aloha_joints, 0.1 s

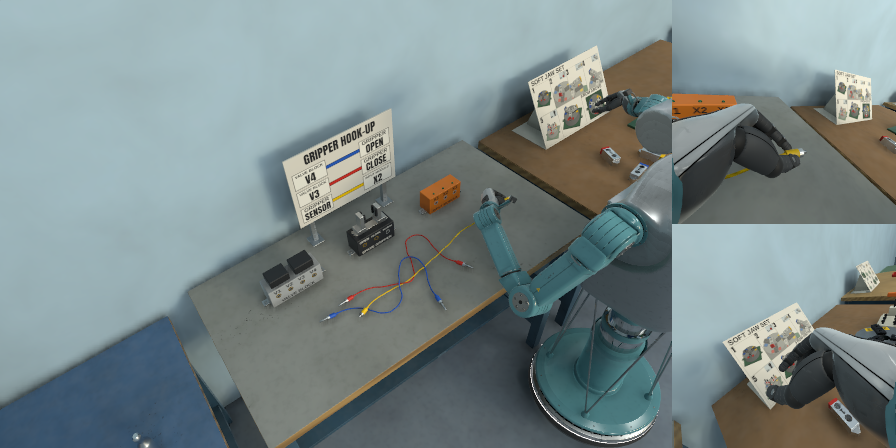R joints 19 52 1 133 19 -83 112, 521 -370 231, 74 35 -57, 43 -90 0, 15, tips 15 26 124, 15 68 125, 6 44 74. L joints 18 24 -11 109 65 -60 27, 485 104 86, -8 -82 -57, -99 13 -5, 2, tips 18 -35 124, 16 -59 125, 7 -45 63. Torso joints 317. Base. Camera -305 1124 1301, 64 -29 -72, -53 -84 -14
[0.313, 0.418, -0.185, 1.908, 1.137, -1.044, 0.475, 0.02, 0.018, -0.035, 0.124, 0.016, -0.059, 0.125, 0.007, -0.045, 0.063, 0.323, 0.906, 0.009, 2.328, 0.336, -1.441, 1.952, 0.16, 0.015, 0.026, 0.124, 0.015, 0.068, 0.125, 0.006, 0.044, 0.074, 0.317, 0.000, 0.000, 0.000]

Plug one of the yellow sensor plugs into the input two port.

[0.312, 0.421, -0.181, 1.905, 1.145, -1.043, 0.469, 0.00, 0.018, -0.041, 0.122, 0.017, -0.053, 0.123, 0.007, -0.045, 0.063, 0.333, 0.903, -0.001, 2.331, 0.330, -1.449, 1.953, 0.16, 0.015, 0.026, 0.124, 0.015, 0.068, 0.125, 0.006, 0.044, 0.074, 0.317, 0.000, -0.036, 0.000]
